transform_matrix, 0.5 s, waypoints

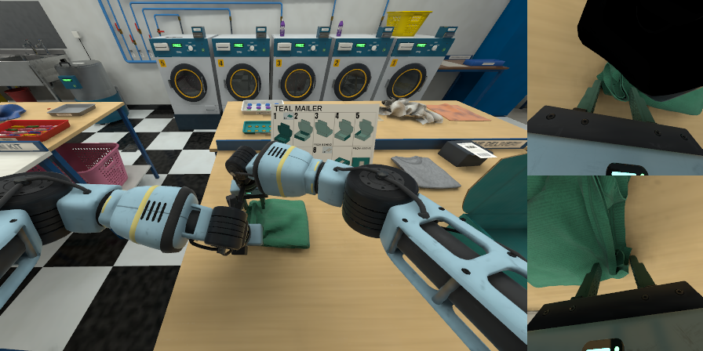R 581 32 18, 9 -12 -99, 1 99 -12, 51. L 453 45 19, 37 -13 -92, -5 -99 11, 49. Base. Head 0 42. Camera 190 0 514, 74 0 -67, 0 -100 0
right matrix: -0.996 0.014 0.088 0.581 0.003 0.993 -0.116 0.032 -0.089 -0.115 -0.989 0.018; gripper: 0.051
left matrix: 0.927 -0.051 0.372 0.453 -0.004 -0.992 -0.125 0.045 0.376 0.115 -0.920 0.019; gripper: 0.049
base: 0.000 0.000 0.000
head: -0.001 0.734

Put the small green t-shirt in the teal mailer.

right matrix: -0.995 0.016 0.095 0.582 0.001 0.988 -0.153 0.024 -0.097 -0.152 -0.984 0.018; gripper: 0.036
left matrix: 0.929 -0.066 0.364 0.454 -0.008 -0.987 -0.159 0.038 0.370 0.145 -0.918 0.019; gripper: 0.036
head: -0.005 0.729
